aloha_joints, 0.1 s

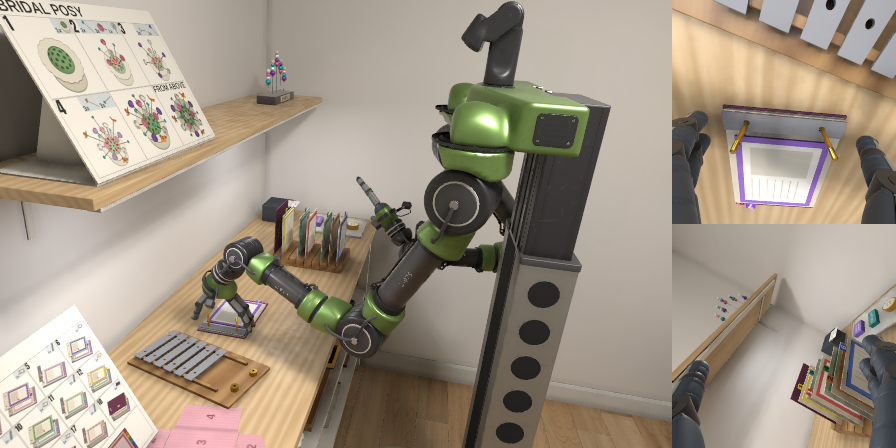R joints -11 -49 140 -146 -53 -93, 318 -352 293, 59 -79 17, -35 -43 -83, 126, tips 0 -81 142, 12 79 144, -12 79 143. L joints -16 20 92 -5 -71 -161, 630 50 38, 1 -14 -99, 100 0 1, 126, tips 0 79 143, 12 -77 144, -12 -78 145. Torso joints 564. Base. Camera 155 1094 760, 17 -92 -36, -98 -20 6
[-0.283, 0.352, 1.600, -0.084, -1.238, -2.807, 1.00, 0.000, 0.079, 0.143, 0.012, -0.077, 0.144, -0.012, -0.078, 0.145, -0.185, -0.862, 2.438, -2.549, -0.920, -1.628, 1.00, 0.000, -0.081, 0.142, 0.012, 0.079, 0.144, -0.012, 0.079, 0.143, 0.564, 0.000, 0.000, 0.000]

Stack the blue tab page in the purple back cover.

[-0.283, 0.356, 1.608, -0.083, -1.251, -2.808, 1.00, 0.000, 0.075, 0.144, 0.012, -0.075, 0.145, -0.012, -0.073, 0.146, -0.185, -0.862, 2.438, -2.549, -0.920, -1.628, 1.00, 0.000, -0.081, 0.142, 0.012, 0.080, 0.143, -0.012, 0.080, 0.143, 0.564, 0.000, 0.000, 0.000]
